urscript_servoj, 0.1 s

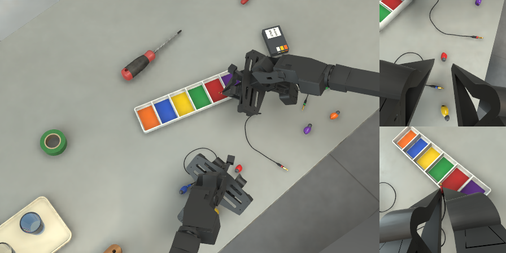R joints 31 42 70 14 34 153, 595 -122 61, 41 40 -82, 73 -68 4, 3. L joints 51 36 82 15 29 143, 424 -14 63, 26 -51 -82, -95 -27 -13, 30. Camera 131 233 1240, 34 -18 -92, -54 -84 -4
servoj([0.5337, 0.7405, 1.2195, 0.2423, 0.5966, 2.6790]) # right
rq_move(242) # right
servoj([0.8845, 0.6275, 1.4241, 0.2648, 0.5013, 2.4987]) # left
rq_move(140) # left

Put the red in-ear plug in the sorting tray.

servoj([0.5252, 0.8212, 1.0812, 0.1529, 0.6360, 2.8058]) # right
rq_move(255) # right
servoj([0.8764, 0.5396, 1.5062, 0.2663, 0.5079, 2.4877]) # left
